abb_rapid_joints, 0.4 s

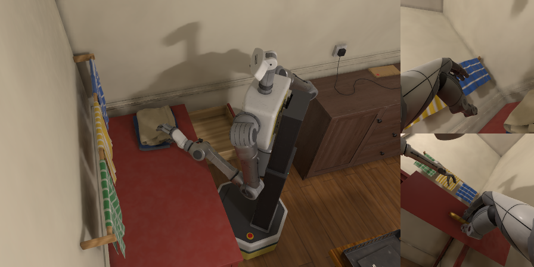R joints -36 47 -39 84 8 70 5, 192 -313 722, 65 58 -49, 37 33 87, 9, tips 17 38 133, 25 63 135, 6 63 135, -11 63 131. L joints -19 2 -17 133 -32 -14 26, 508 211 1029, 90 -5 -43, -43 2 -90, 79, tips 11 -3 134, 25 -98 136, 7 -99 135, -11 -99 131. Torso joints 765. Base. Camera -171 1203 2328, 28 -61 -74, -90 -43 0
T_ROB_R: MoveAbsJ [-35.9,47.0,-39.2,84.4,7.6,70.3,4.8], vmax, fine, tool0;
T_ROB_R: g_MoveTo 8.5;
T_ROB_R: Set_thumb [16.6,38.1,133.2];
T_ROB_R: Set_index [24.7,62.6,134.7];
T_ROB_R: Set_middle [6.3,63.1,134.6];
T_ROB_R: Set_ring [-11.0,63.0,131.5];
T_ROB_L: MoveAbsJ [-19.0,1.5,-17.2,132.5,-31.9,-14.2,26.5], vmax, fine, tool0;
T_ROB_L: g_MoveTo 79.3;
T_ROB_L: Set_thumb [10.8,-2.9,134.0];
T_ROB_L: Set_index [24.9,-98.1,135.5];
T_ROB_L: Set_middle [6.7,-98.6,135.3];
T_ROB_L: Set_ring [-11.5,-99.3,131.4];
Set_torso [765.4];
Set_base [0.0,0.0,0.0];

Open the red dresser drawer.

T_ROB_R: MoveAbsJ [-36.0,47.1,-39.1,84.3,7.7,70.3,4.9], vmax, fine, tool0;
T_ROB_R: g_MoveTo 14.6;
T_ROB_R: Set_thumb [15.5,34.8,133.3];
T_ROB_R: Set_index [24.9,68.2,134.8];
T_ROB_R: Set_middle [6.3,68.6,134.7];
T_ROB_R: Set_ring [-11.0,68.3,131.4];
T_ROB_L: g_MoveTo 79.4;
T_ROB_L: Set_thumb [10.4,-3.0,134.0];
T_ROB_L: Set_index [24.8,-98.1,135.4];
T_ROB_L: Set_middle [6.7,-98.8,135.3];
T_ROB_L: Set_ring [-11.4,-98.8,131.3];
Set_base [0.1,0.0,0.0];
